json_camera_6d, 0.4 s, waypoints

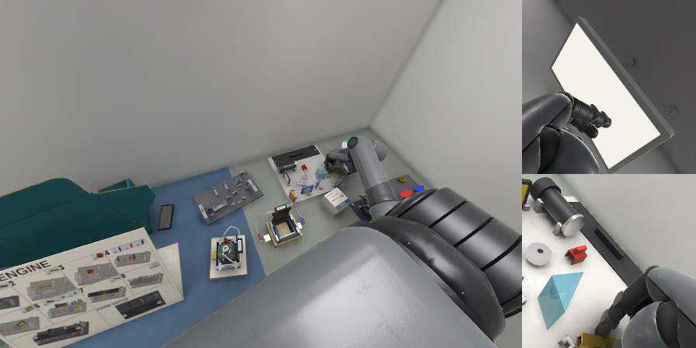R 317 -24 879, 1 59 81, -62 -63 47, 0, tips 16 34 123, 24 56 125, 6 44 72, -13 40 64. L -417 -125 -81, 39 -87 -30, 87 25 42, 96, tips 17 13 122, 29 -106 123, 6 -107 125, -18 -107 121. Base. Head -30 54. Camera 1575, 0 -59 -81
{"right": {"position": [0.317, -0.024, 0.879], "rotation": [-0.786, 0.502, -0.360, -0.618, -0.633, 0.466], "gripper": 0.000, "thumb": [0.016, 0.034, 0.123], "index": [0.024, 0.056, 0.125], "middle": [0.006, 0.044, 0.072], "ring": [-0.013, 0.040, 0.064]}, "left": {"position": [-0.417, -0.125, -0.081], "rotation": [0.292, 0.429, -0.855, 0.873, 0.245, 0.421], "gripper": 0.096, "thumb": [0.017, 0.013, 0.122], "index": [0.029, -0.106, 0.123], "middle": [0.006, -0.107, 0.125], "ring": [-0.018, -0.107, 0.121]}, "base": [0.000, 0.000, 0.000], "head": [-0.524, 0.944]}

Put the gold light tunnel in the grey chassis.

{"right": {"position": [0.316, -0.049, 0.844], "rotation": [-0.786, 0.502, -0.360, -0.618, -0.633, 0.466], "gripper": 0.000, "thumb": [0.018, 0.046, 0.120], "index": [0.023, 0.044, 0.120], "middle": [0.006, 0.044, 0.068], "ring": [-0.013, 0.041, 0.061]}, "left": {"position": [-0.417, -0.124, -0.081], "rotation": [0.289, 0.421, -0.860, 0.874, 0.249, 0.417], "gripper": 0.096, "thumb": [0.017, 0.013, 0.122], "index": [0.029, -0.106, 0.124], "middle": [0.006, -0.107, 0.125], "ring": [-0.018, -0.107, 0.121]}, "base": [0.000, 0.000, -0.001], "head": [-0.523, 0.943]}
